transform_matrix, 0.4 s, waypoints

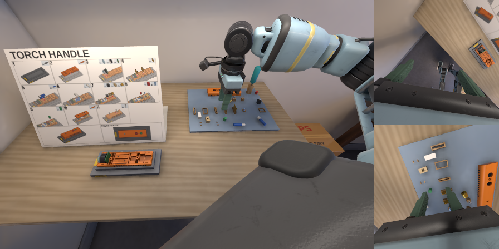R 480 -385 81, 0 1 -100, 84 -54 0, 44. L 469 288 265, 0 0 -100, 0 -100 0, 110. Base. Head -34 48. Camera 219 -45 411, 55 -38 -74, -56 -83 0
right matrix: 0.537 0.843 -0.001 0.480 0.843 -0.537 0.007 -0.385 0.006 -0.005 -1.000 0.081; gripper: 0.044
left matrix: 1.000 0.000 0.000 0.469 0.000 -1.000 -0.001 0.288 0.000 0.001 -1.000 0.265; gripper: 0.110
base: 0.000 0.000 0.000
head: -0.599 0.840

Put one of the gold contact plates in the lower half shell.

right matrix: 0.529 0.849 -0.004 0.488 0.849 -0.529 -0.003 -0.423 -0.004 -0.002 -1.000 0.062
left matrix: 1.000 0.000 -0.001 0.469 0.000 -1.000 -0.001 0.289 -0.001 0.001 -1.000 0.265
